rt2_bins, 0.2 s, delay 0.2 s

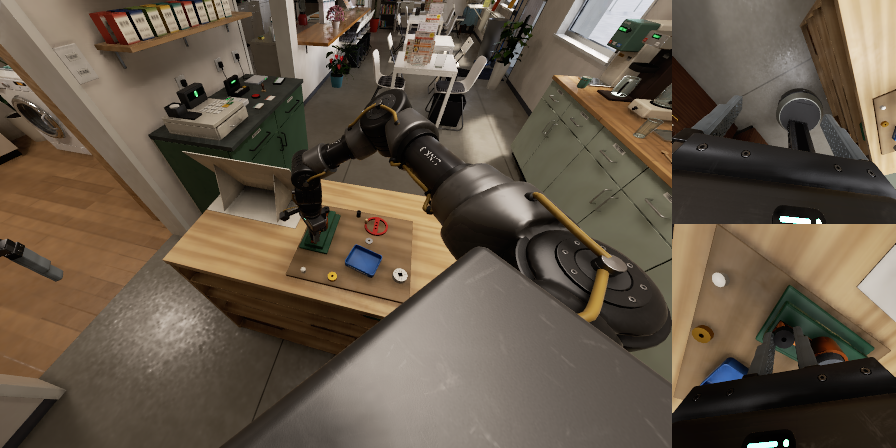R 562 -257 77, 0 0 -100, 100 -6 0, 27. L 549 315 361, 0 0 -100, 0 -100 0, 110. Head -35 49. Camera 114 -45 713, 54 -37 -76, -57 -82 0

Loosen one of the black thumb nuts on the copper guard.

0 128 128 127 128 128 189 255 128 128 128 128 128 128 0 128 128
